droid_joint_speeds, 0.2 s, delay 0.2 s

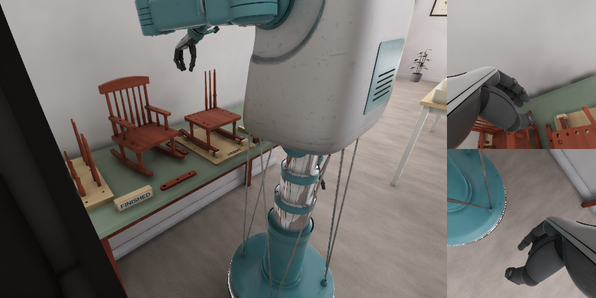R joints -9 27 -46 54 23 -31 25, 36 -299 542, -66 -6 -75, 74 7 -67, 24, tips 15 19 124, 16 74 126, 6 43 74. L joints 87 13 -87 86 45 -93 93, 557 42 1066, 1 -1 -100, -93 -36 -1, 21, tips 15 -29 124, 24 -65 125, 7 -66 125. Torso joints 393. Base. Camera -310 647 1260, 63 -60 -49, -69 -73 0

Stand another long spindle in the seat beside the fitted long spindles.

[0.02, -0.02, -0.01, -0.05, 0.02, 0.02, -0.02, 0.74, 0.000, 0.000, 0.000, 0.000, 0.000, 0.000, 0.000, 0.000, 0.000, -0.18, 0.76, 0.03, 0.58, -0.12, 0.18, 0.04, 0.76, 0.000, 0.000, 0.000, 0.000, 0.000, 0.000, 0.000, -0.004, 0.005, 0.005, 0.000, 0.000, 0.00]
